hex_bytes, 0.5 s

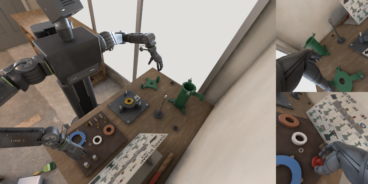R -253 790 203, 0 100 0, 94 0 -35, 30, tips 12 18 105, 20 60 105, 5 61 105, -8 34 55, -18 33 50. L 168 633 776, 0 100 0, -71 0 70, 81, tips 13 10 103, 18 -89 104, 3 -89 105, -11 -90 102, -24 -88 86. Base. Camera 839, 6 77 64, 100 -7 0

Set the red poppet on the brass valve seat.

800800800800800800CEB7FF86A7F77FD7927FD8007B4800800800800800800800800800800800800800000800800800800800800800800800800800800800800800800800800
